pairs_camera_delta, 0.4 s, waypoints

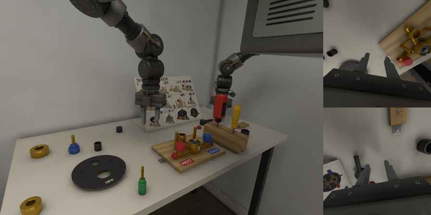R 329 60 999, -4 96 29, 64 25 -73, 40. L -46 60 690, -4 96 29, 94 13 -31, 44. Base. Camera 386, 4 -96 -29

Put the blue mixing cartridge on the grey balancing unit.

R: position x=+1 y=+0 z=+0 | L: position x=-108 y=-3 z=-11 rotation rx=+0.9 ry=-24.3 rz=-6.9 | base forward=+0 left=+0 turn_left=+0.0
